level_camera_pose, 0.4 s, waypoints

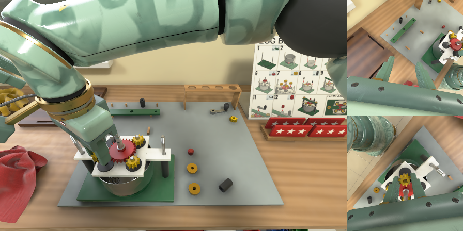R -150 274 190, 0 100 0, -83 1 55, 27. L -366 190 347, 53 79 30, 48 0 -87, 50. Base. Head 0 42. Camera 1279, 0 67 74, 100 0 0
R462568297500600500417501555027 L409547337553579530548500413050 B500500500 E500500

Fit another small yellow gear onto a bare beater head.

R463572298500600500421500561017
